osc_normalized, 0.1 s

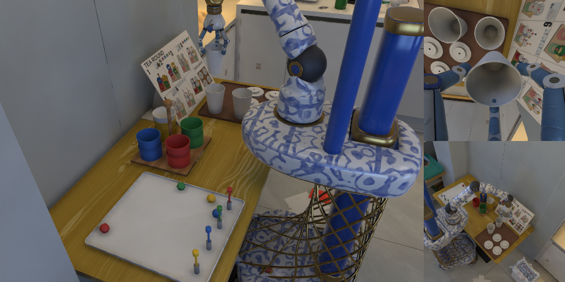R 476 -325 1001, 1 -2 -100, 94 -35 1, 80, tips 0 -48 147, 41 23 147, -42 24 147. Base. Camera -36 970 1558, 30 -74 -60, -93 -37 -1

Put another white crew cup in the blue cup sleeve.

[0.064, 0.134, 0.035, 0.005, 0.002, 0.007, 0.09, 0.000, 0.000, 0.000, 0.000, 0.000, 0.000, 0.000, 0.000, 0.000, 0.000, 0.000, 0.000]
